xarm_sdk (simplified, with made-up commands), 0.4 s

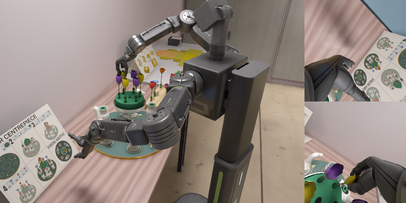R 532 99 302, -2 -6 -100, 99 13 -3, 18, tips 12 20 104, 20 49 105, 5 52 105, -8 35 49, -18 34 45. L 359 543 165, 96 17 -22, 21 3 98, 81, tips 13 12 103, 17 -91 104, 4 -92 105, -11 -92 102, -23 -90 84. Base. Camera -456 1015 864, 57 -67 -48, -75 -66 3
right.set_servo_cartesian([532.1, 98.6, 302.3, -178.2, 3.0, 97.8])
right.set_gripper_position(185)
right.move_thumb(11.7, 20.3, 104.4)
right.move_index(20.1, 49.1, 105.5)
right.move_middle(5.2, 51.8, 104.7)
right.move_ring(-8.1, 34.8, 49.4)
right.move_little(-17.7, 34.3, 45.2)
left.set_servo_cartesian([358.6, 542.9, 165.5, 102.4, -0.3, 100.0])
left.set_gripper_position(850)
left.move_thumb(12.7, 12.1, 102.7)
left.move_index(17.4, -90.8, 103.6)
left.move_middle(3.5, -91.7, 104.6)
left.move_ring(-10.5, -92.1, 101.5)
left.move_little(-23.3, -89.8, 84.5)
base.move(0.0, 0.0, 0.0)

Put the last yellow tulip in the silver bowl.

right.set_servo_cartesian([531.7, 98.7, 306.4, -178.1, 3.1, 97.8])
right.set_gripper_position(250)
right.move_thumb(11.7, 17.3, 104.4)
right.move_index(20.4, 52.2, 105.4)
right.move_middle(5.2, 55.0, 104.6)
right.move_ring(-9.0, 34.8, 50.1)
right.move_little(-17.3, 34.3, 45.4)
left.set_servo_cartesian([358.8, 542.7, 165.6, 102.4, -0.3, 100.0])
left.move_thumb(12.8, 12.2, 102.8)
left.move_index(17.4, -90.8, 103.7)
left.move_middle(3.6, -91.0, 104.5)
left.move_ring(-10.5, -92.2, 101.5)
left.move_little(-23.4, -89.7, 84.6)
base.move(0.1, 0.0, 0.0)
